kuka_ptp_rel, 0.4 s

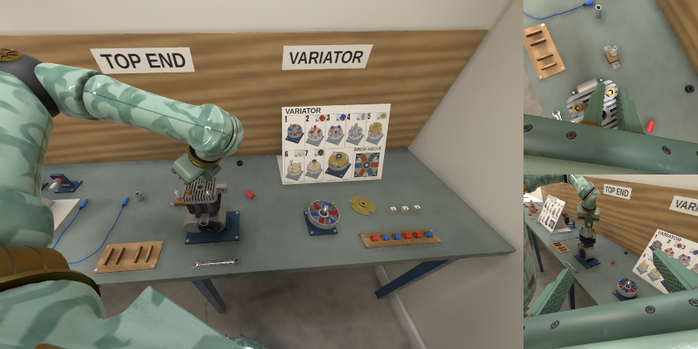R joints 10 38 29 130 -89 97 -87, 353 -235 352, 25 96 -12, 91 -19 36, 110. L joints 119 56 -116 133 134 -140 30, 375 342 227, 7 58 -81, 99 -13 0, 17. Torso joints 324. Base. Camera 145 35 564, 65 30 -70, 43 -90 0

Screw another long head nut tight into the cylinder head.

R: PTP_REL {A1 0.06, A2 -0.03, A3 -0.06, A4 0.24, A5 -0.08, A6 -0.11, A7 0.25}
L: PTP_REL {A1 -5.51, A2 9.41, A3 10.46, A4 -1.06, A5 -2.82, A6 7.35, A7 -14.12}
L: GRIP(17.1)
